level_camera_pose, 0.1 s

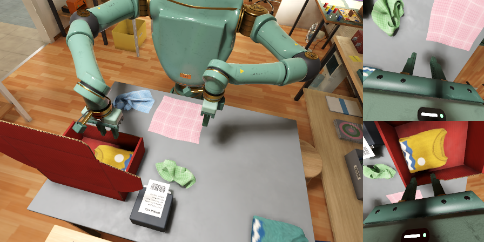R -214 590 396, 0 100 0, -97 0 23, 36. L 130 582 473, -1 100 -1, 25 1 97, 36. Base. Camera 784, 5 79 62, 100 -6 0
R446648349500600500403500523036 L533646368499600499525501597036 B500500500

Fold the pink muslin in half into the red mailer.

R448648351500600500401500517036 L532647370499600499525501597036
